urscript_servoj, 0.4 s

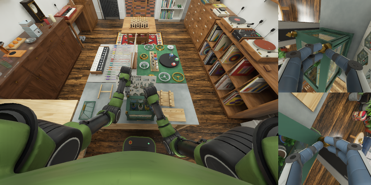R joints -26 2 108 1 -107 163, 372 -110 223, -45 -41 -79, -58 -54 61, 5, tips 0 -11 144, 12 8 144, -12 13 146. L joints -10 25 77 -1 -99 -168, 528 128 222, -62 -2 -79, 79 3 -62, 5, tips 0 10 144, 12 -14 147, -12 -10 146. Torso joints 816. Base. Camera 103 3 986, 51 3 -86, 5 -100 0
servoj([-0.4454, 0.0348, 1.8779, 0.0146, -1.8753, 2.8443]) # right
rq_move(245) # right
set_thumb([0.000, -0.011, 0.144]) # right
set_index([0.012, 0.008, 0.144]) # right
set_middle([-0.012, 0.013, 0.146]) # right
servoj([-0.1684, 0.4294, 1.3394, -0.0109, -1.7344, -2.9346]) # left
rq_move(245) # left
set_thumb([0.000, 0.010, 0.144]) # left
set_index([0.012, -0.014, 0.147]) # left
set_middle([-0.012, -0.010, 0.146]) # left
set_torso([0.816])
set_base([0.000, 0.000, 0.0000])

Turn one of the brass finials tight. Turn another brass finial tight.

servoj([-0.4132, 0.0393, 1.8694, 0.0085, -1.8703, 2.9643]) # right
rq_move(250) # right
set_thumb([0.000, -0.010, 0.144]) # right
set_index([0.012, 0.009, 0.145]) # right
set_middle([-0.012, 0.010, 0.146]) # right
servoj([-0.1661, 0.4246, 1.3458, -0.0107, -1.7336, -2.9292]) # left
rq_move(255) # left
set_thumb([0.000, 0.009, 0.144]) # left
set_index([0.012, -0.010, 0.146]) # left
set_middle([-0.012, -0.009, 0.146]) # left
set_base([0.000, 0.000, 0.0002])
